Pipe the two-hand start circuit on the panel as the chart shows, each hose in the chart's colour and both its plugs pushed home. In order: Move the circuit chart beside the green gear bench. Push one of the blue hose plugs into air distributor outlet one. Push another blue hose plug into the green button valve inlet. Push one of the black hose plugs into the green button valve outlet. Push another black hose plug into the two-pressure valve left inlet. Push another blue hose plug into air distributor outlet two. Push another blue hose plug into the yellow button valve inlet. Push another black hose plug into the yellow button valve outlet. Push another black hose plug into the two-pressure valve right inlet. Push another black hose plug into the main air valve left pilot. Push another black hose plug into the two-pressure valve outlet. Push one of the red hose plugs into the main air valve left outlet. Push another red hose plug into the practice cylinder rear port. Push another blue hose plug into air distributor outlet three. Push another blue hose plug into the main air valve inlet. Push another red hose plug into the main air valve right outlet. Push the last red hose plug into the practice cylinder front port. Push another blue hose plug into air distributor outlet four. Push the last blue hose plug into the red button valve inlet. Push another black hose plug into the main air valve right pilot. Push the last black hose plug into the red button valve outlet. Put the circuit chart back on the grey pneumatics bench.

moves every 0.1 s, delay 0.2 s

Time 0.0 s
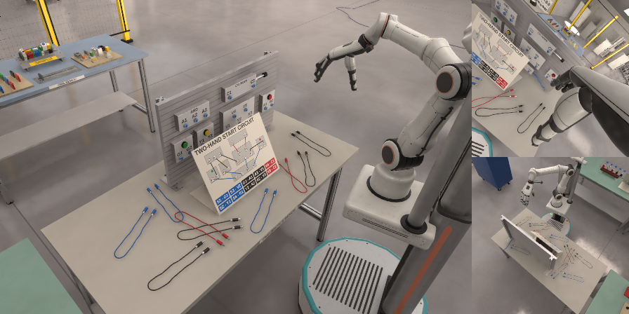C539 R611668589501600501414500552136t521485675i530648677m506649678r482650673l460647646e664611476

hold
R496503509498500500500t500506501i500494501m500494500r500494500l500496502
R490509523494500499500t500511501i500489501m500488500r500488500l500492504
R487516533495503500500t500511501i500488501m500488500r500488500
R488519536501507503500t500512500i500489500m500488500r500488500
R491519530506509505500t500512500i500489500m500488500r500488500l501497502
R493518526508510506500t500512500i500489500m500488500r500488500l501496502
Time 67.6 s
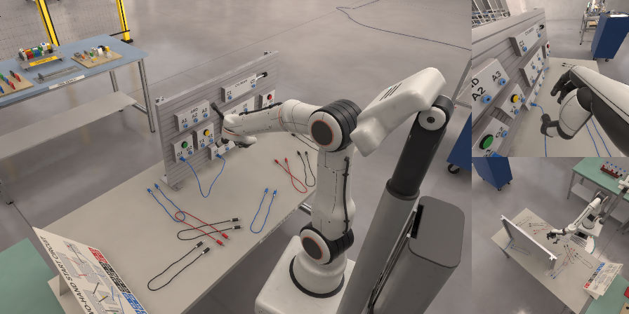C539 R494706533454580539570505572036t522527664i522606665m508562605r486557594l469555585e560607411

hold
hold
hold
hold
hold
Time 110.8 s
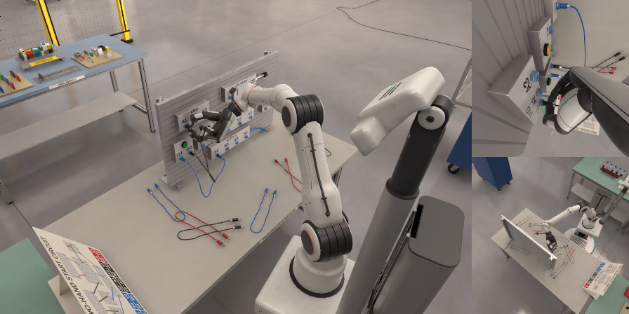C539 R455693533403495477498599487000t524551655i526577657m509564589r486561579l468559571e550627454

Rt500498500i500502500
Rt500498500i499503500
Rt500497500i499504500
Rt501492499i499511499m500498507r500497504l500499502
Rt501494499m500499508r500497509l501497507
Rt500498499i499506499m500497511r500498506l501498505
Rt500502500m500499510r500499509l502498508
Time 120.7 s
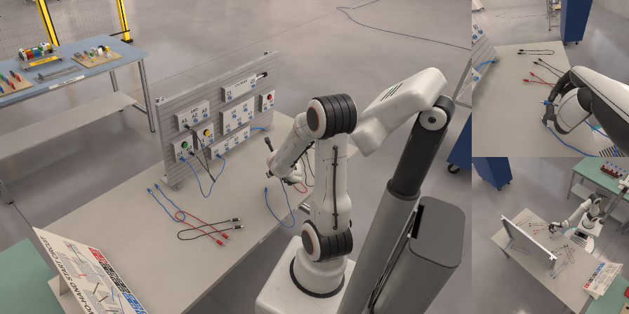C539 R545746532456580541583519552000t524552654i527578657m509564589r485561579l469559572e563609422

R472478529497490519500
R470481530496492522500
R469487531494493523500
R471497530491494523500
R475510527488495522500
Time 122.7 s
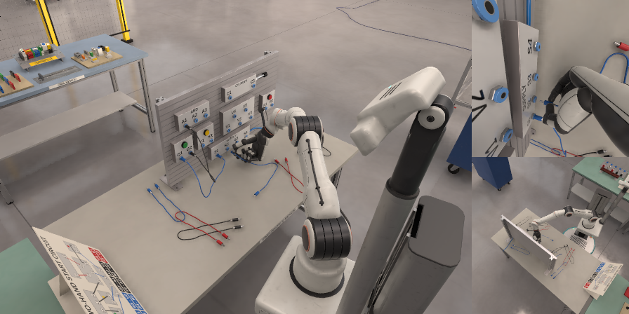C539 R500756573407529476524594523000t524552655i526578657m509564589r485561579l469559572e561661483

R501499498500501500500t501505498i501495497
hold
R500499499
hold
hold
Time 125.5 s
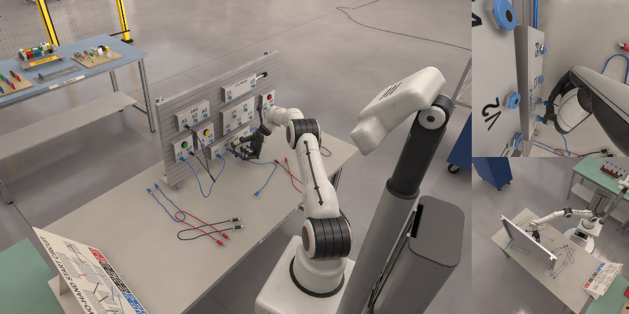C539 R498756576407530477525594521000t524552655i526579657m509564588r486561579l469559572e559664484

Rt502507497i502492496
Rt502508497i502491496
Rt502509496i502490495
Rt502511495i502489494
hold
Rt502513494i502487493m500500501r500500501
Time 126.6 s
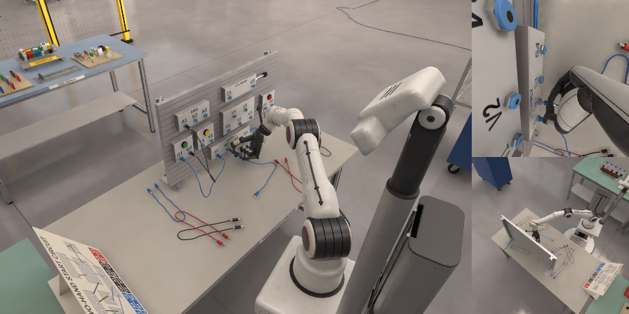C539 R498756576407530477525594521000t524553655i527579657m509564589r486561580l469559573e559664484

R498498500
R498498500
R498498501
R496498502
R494498504
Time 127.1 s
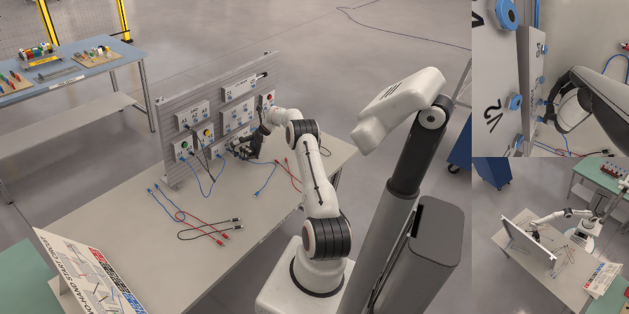C539 R497756576407530477525594521000t523553655i528579658m509564589r486561580l469559573e559665484

R492498505
R492498506
R493498505
hold
hold
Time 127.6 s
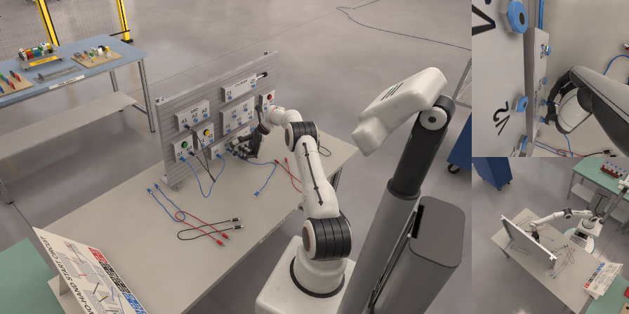C539 R496756578407530477525594521000t519554654i528579658m509564589r486561579l469559573e558667485

hold
R494498503
R493498504
hold
hold
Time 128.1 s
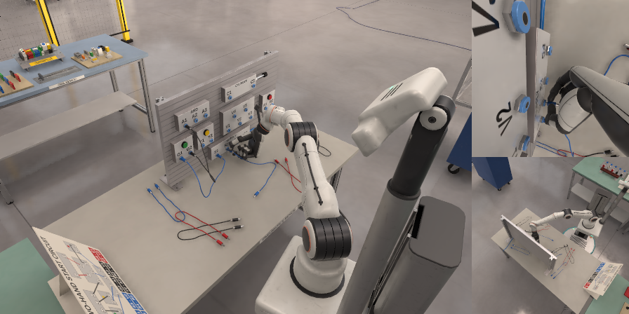C539 R495756578407530477525594521000t519554654i528579658m509564589r486561579l469559573e558668485

R493498504
R492498505
hold
R492498505
hold
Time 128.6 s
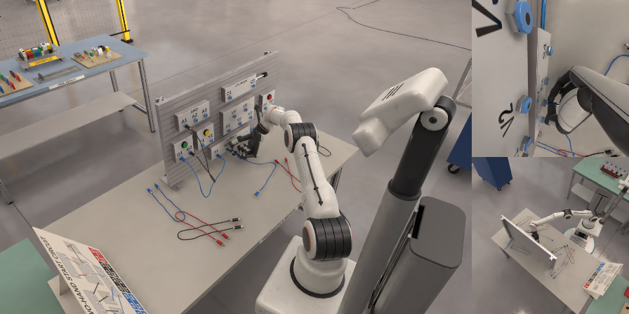C539 R495756578407530477525594521000t519553654i527579658m509564589r486561579l469559573e558669485

hold
R496498502
R500498498
R500498498
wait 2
R500498498500500500500
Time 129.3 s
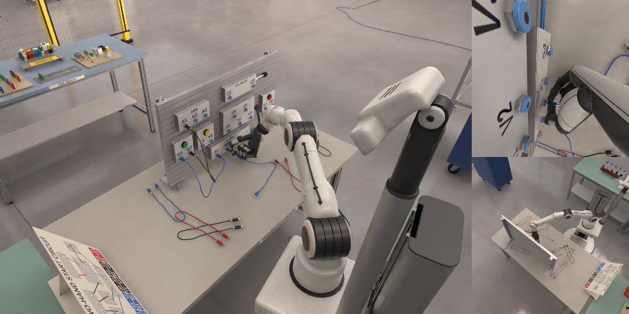C539 R495756578407530477525594521000t520553654i528579658m509564589r486561579l469559573e558667485

hold
hold
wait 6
Rt503509496i501490495
Rt500499500i500500501
Ri500501500
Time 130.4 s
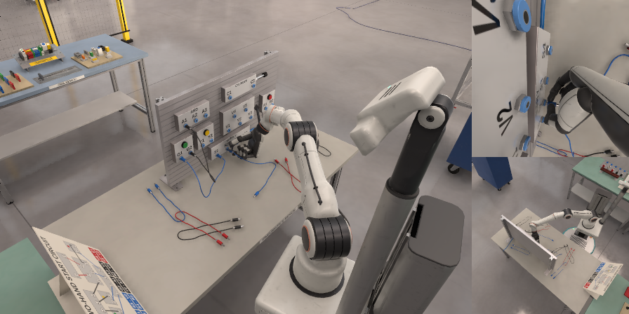C539 R495756578407530477525594521000t521553654i528579658m509564589r486561579l469559573e558667485

Rt500498500i500502500
Rt500497500i500503499
Rt500496500i500503500
Rt501495500i498507499m500499506r500500504l500500503
Rt503497500i498505499m500498510r500499506l500499505
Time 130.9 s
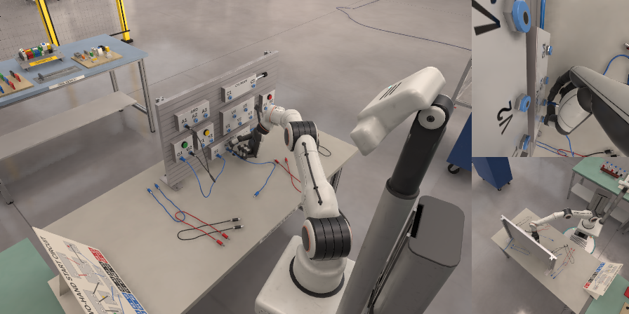C539 R495756578407530477525594521002t521550654i528582658m509564589r486561579l469559573e558667485

Ri498502499m500497511r500495507l502496506
Rm500500508r500497508l501497507
R505499495t501500500m500500506r500500505l500500504
R511499489t501502500i499499499m500501504r500500506l500500505
R512498488t501505500i500494499m500500503
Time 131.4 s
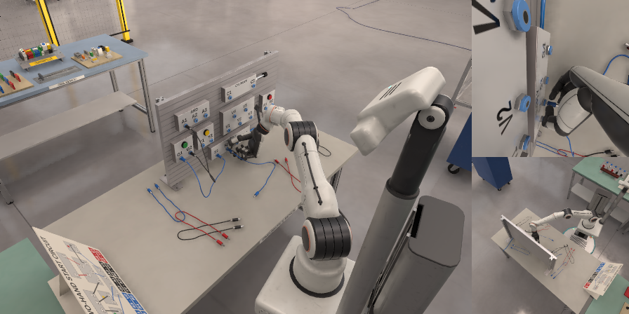C539 R495756578407530477525594521006t523547654i526586657m509561602r486557589l470556581e558667485

Ri500495500
Rt500504500i500495500
Rt500503500i501495500
Ri501495500
Rt500503500i501495500
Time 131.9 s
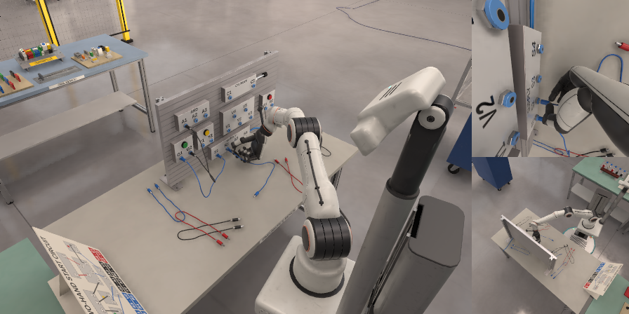C539 R499756575407530477525594521000t524552654i526581657m509561605r486557594l470556584e560662483

Rt500503498i500495497
Rt501511495i502488493m500500496r500501496l501500497
Rt503518491i504482489m500499495r500500496
Rt503520490i504480488r500500496l501501496
Rm500500495r500500496l501501496
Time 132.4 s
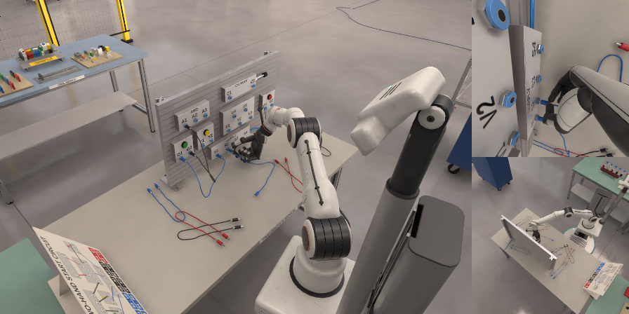C539 R499756575407530477525594521000t524553655i526579658m509561602r486558591l470556582e560663483

Rm500500495r500500496
Rt503520489r500501496l500501497
Rm500500496r499501496l500501497
Rm500500496r499501496l500501497
R498498501
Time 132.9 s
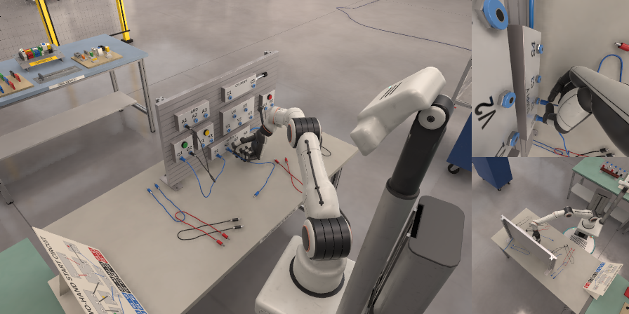C539 R499756575407530477525594521000t525553655i527579658m509561596r486558585l470557577e560663483

R496498503m500501496r500501497l500501497
R493498505
R491498506
R491498505m500502498r500502498l500501499
hold
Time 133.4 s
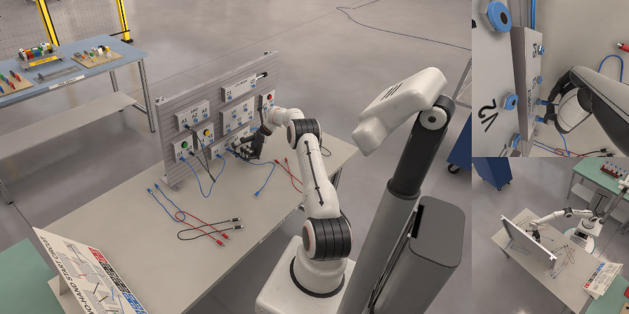C539 R498756576407530477525594521000t522553654i527579658m509562590r486559581l469559573e560664484

hold
hold
hold
R499499499
R501498497
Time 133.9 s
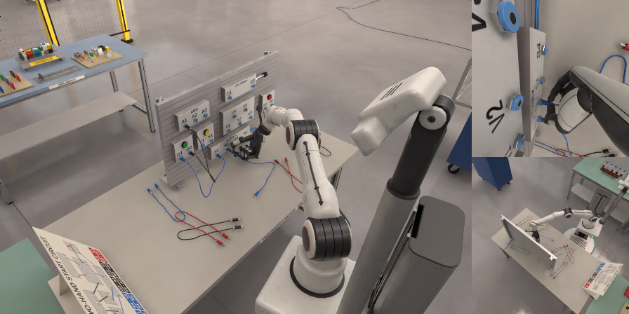C539 R497756577407530477525594521000t521554654i527579658m509564589r486560579l469560572e559665484

R501499497
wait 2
Rt505519490r499501500
Rt504513493i502486491m500499504r499499502l501499502
Rt503500498i499499496m500497510r500498505l501497507
Rt502492500i498509498m500500511r500497511l501498507
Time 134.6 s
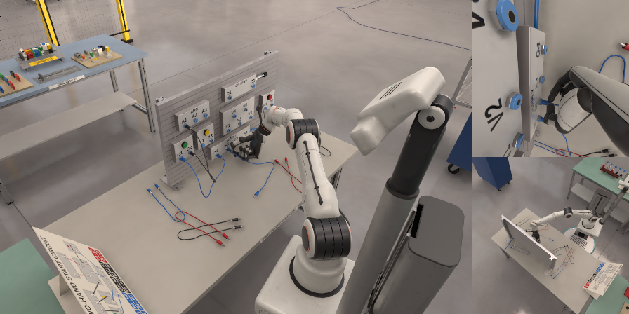C539 R497756576407530477525594521000t522553655i527579658m509564589r486561580l469560572e559664484

Rt502491500i498511499m500501510r500498507l500498505
R501498499t501490502i498510501m500500503l500500502
Rt500496501i499503501m499500503r500500503l500500502
Rm499500503l501500502
Rt500501499i500499500m500500503r500500503l501500502
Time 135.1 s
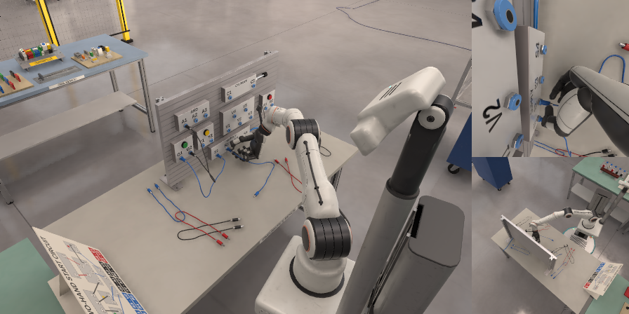C539 R498756576407530477525594521011t524543655i525590657m509562601r486557589l469557580e559664484

Rm500500502r500500503l501500502
Rm500500502
Rl500499502
Rm500500501
R501498499
R502498499
R509496502
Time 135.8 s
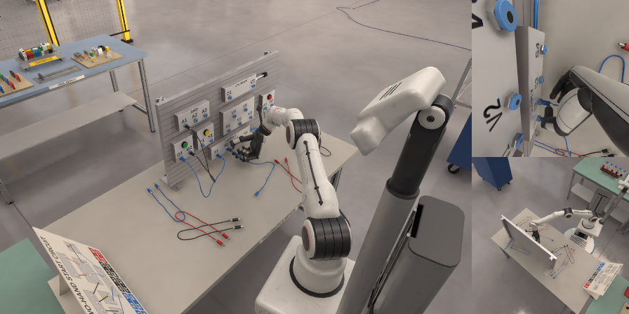C539 R498756576407530477525594521011t524544654i525590657m509562605r486557594l469556584e559664484

R516493505
R524492501
R527492494502498500500
R526485489509492500500
R520477487516484500500
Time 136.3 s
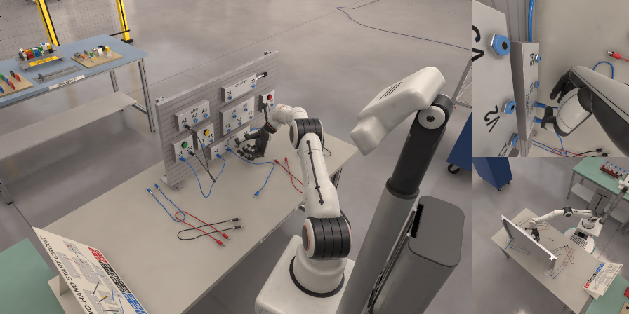C539 R505754577407530477525594521011t524544654i525590657m509562605r486557594l469556584e562664484

R516476484519479500500
R514482481520477501500
R512490479520477503500
R512497478520477504500
R511503477519476505500
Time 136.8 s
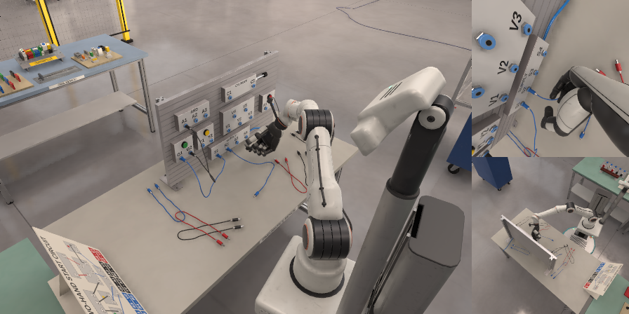C539 R517745567419540457508580559011t524544654i525590657m509562605r486557594l469556584e568650478

R510507476519476505500
R511507476520477504500
R511504475521478503500
R510501475521478503500
R510500475521478503500
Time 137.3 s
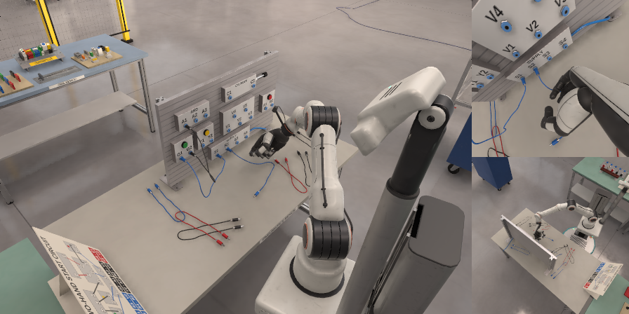C539 R524748554439554443471552580011t524544654i525590657m509562605r486557594l469556584e572645474

R510501475521477503500
R510504474521477503500
R509510475519479503500
R509516475517480503500
R508521478514483503500
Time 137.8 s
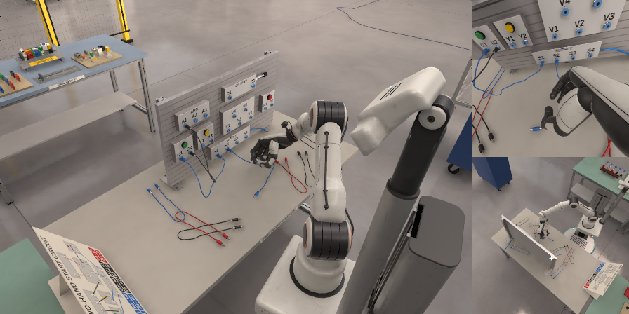C539 R530752541459574447436518575011t524544654i525590657m509562605r486557594l469556584e574639469

R507522481511486503500
R505521483509488502500
R504516486507491501500
R502509491504495501500
hold
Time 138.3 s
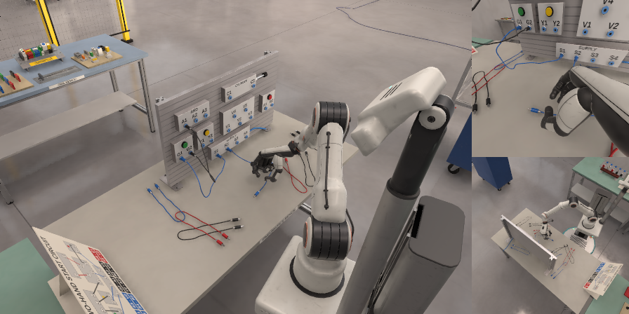C539 R534763532468584455418500558011t524544654i525590657m509562605r486557594l469556584e575641471

hold
hold
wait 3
R500500499
hold
hold
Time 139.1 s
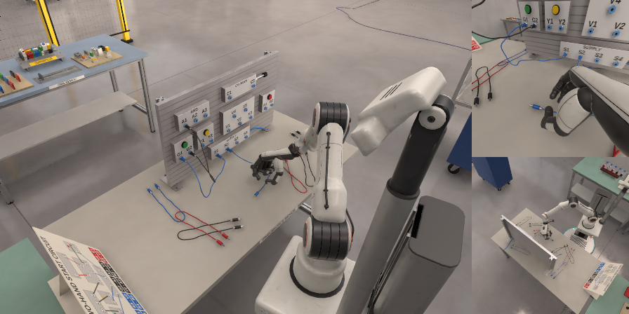C539 R534764531468584455418499557011t524544654i525590657m509562605r486557594l469556584e576641471

hold
R495505491
R490511483
R488514479
R489513480
R493512487
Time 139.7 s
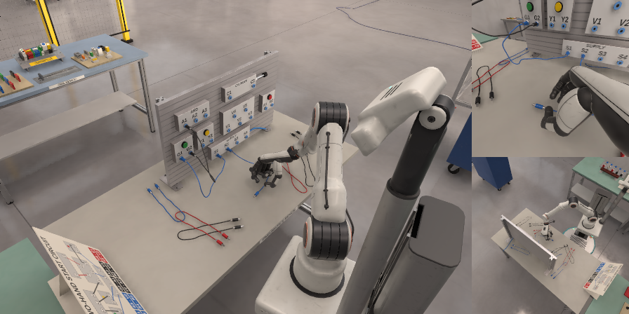C539 R531768527468584455418499557011t524544654i525590657m509562605r486557594l469556584e574640470

R498511495
R500509499
R500507500
R500504499
R500502499
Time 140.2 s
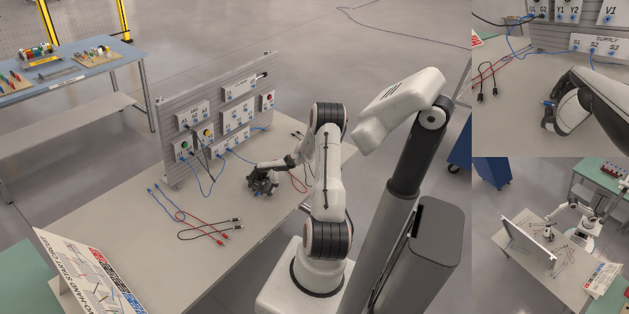C539 R529774523468583455418499557011t524544654i525590657m509562605r486557594l469556584e574643472

hold
hold
hold
R500501499
hold
R500501499
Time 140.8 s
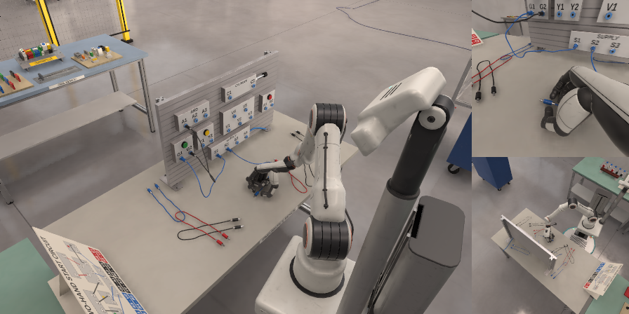C539 R529775523468584455418499557011t524544654i525590657m509562605r486557594l469556584e574643472

hold
hold
Rt499504500i500495500
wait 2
Rt500503500i501495500
Ri501495500
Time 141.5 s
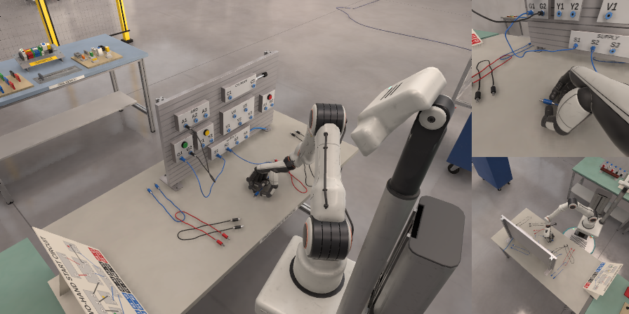C539 R529776523468584455418499557005t525547654i525585657m509562605r486557594l469556584e574643473

Ri501495500
Rt499503501i500495500
Rt499503501i500495500
Rt499499501i500499500
Rt500502498i501497497m500500499r500500498l501500499
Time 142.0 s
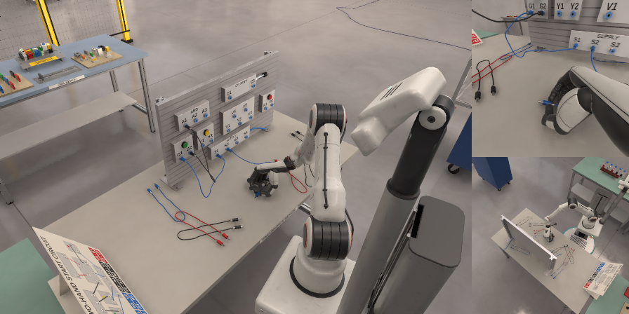C539 R529776523468584455418499557000t525550654i526580657m509562605r486557594l469556584e574643473

Rt500506496i501493495m500500495r500500496l501501496
Rt500509496i501491495r500500496
R500498499t500507497i501493497m500500495r500500496l501501496
R500494499t500508497i501493497m500500496r500500496l501501497
R500488499t500507497i501494497m500500496r500500496l501501497
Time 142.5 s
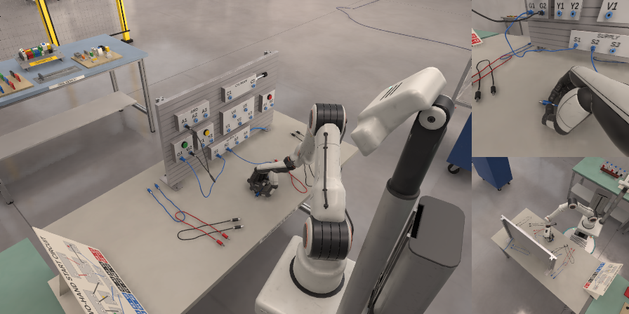C539 R529776523468584455418499557000t525550654i526577656m509562600r486557590l470557580e574643473

R500481499t500504499i500497499m500500496r500501496l500501497
R500482499t500503499i500498499m500500496r500501496l500501497
R499490499m500500496r500501496l500501497
Rm500500496r500501496l500501497
Rt501505498i501495498m500501496l500501497
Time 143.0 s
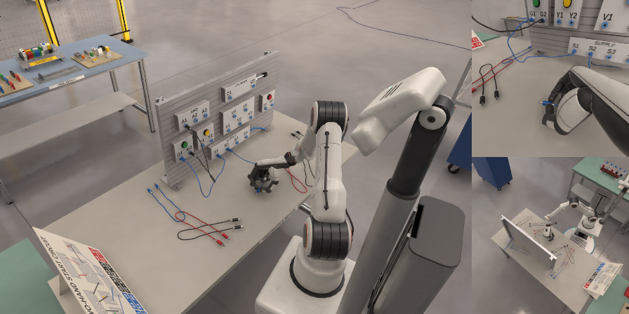C539 R529769523468584456418499557000t525550654i526578656m509562594r486558583l470559575e573639469

Rr499502498
R498493500498503499500m500502498r499502498
R493482502494508498500
R488472505490512497500t501506498r500502499
R484468506488515496500t501507498i501494498
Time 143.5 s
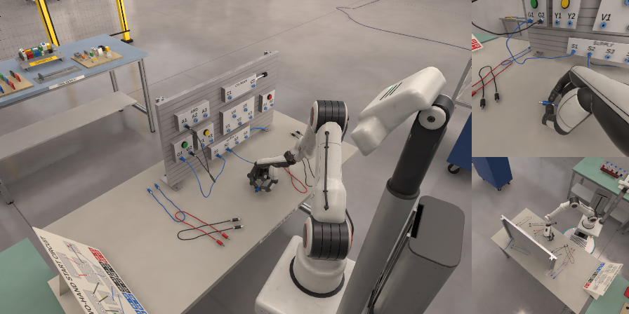C539 R528767523468583454420502560000t525550654i526578656m509564589r486560580l469560572e573638469

R483469507486518496500t501508497i501493497
R484473506485518497500t501508496i501492496
R485480505484517498500t501509495i502491495
R484484505483518498500t501511495
R484488505484518498500i502491495
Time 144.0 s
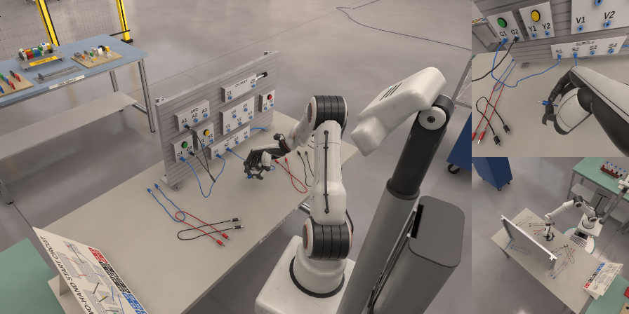C539 R518750527455570445445527579000t525551654i526577657m509564589r486561580l469560572e568630461

R485489505484518499500i501490495
R485489504484517499500
R484488504484517498500
R484487504484518497500
R484486503485519497500
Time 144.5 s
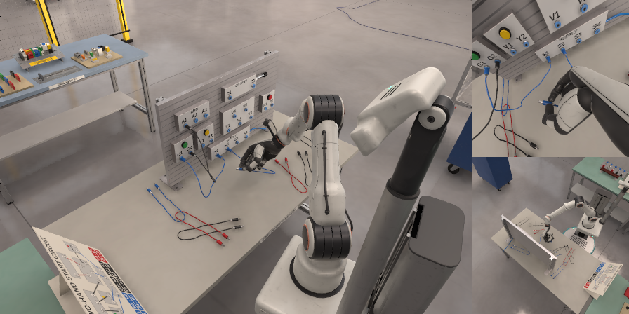C539 R509744529438554443473554580000t525551654i526577657m509564589r486561580l469560572e565628459

R484485502485519498500
R485486501485518498500
R485486502485518497500
R484487503485518497500
R483488503484519498500
